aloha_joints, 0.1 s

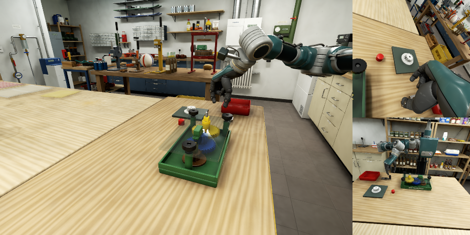R joints 60 73 -53 125 51 -97 81, 480 -317 95, 0 1 -100, 78 -62 -1, 26, tips 15 18 124, 15 76 125, 6 43 74, -10 40 66, -21 39 59. Torso joints 655. Base. Camera 383 331 290, 35 -86 -37, -93 -38 -1
[1.053, 1.275, -0.927, 2.181, 0.886, -1.694, 1.419, 0.27, 0.015, 0.018, 0.124, 0.015, 0.076, 0.125, 0.006, 0.043, 0.074, -0.010, 0.040, 0.066, -0.021, 0.039, 0.059, 0.655, 0.000, 0.000, 0.000]

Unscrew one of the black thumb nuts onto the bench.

[1.147, 1.095, -0.996, 2.117, 0.830, -1.960, 1.654, 0.28, 0.015, 0.018, 0.124, 0.015, 0.076, 0.125, 0.006, 0.043, 0.075, -0.010, 0.040, 0.066, -0.021, 0.039, 0.060, 0.654, 0.000, 0.000, 0.000]
